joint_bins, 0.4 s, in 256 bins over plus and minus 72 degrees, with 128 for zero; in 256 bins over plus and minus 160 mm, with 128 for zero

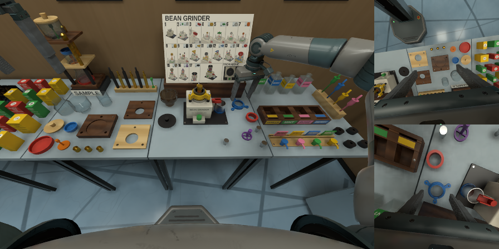R joints 97 40 -106 82 -83 80 -151, 693 -296 59, -1 0 -100, -20 98 0, 84. L joints 130 64 -99 107 -64 111 -134, 479 407 351, 0 0 -100, 0 100 0, 128. Torso joints 677. Base. Camera 131 0 545, 61 -1 -79, -1 -100 0

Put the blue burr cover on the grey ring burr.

128 128 128 128 128 128 128 168 128 128 128 128 128 128 128 255 128 128 128 128
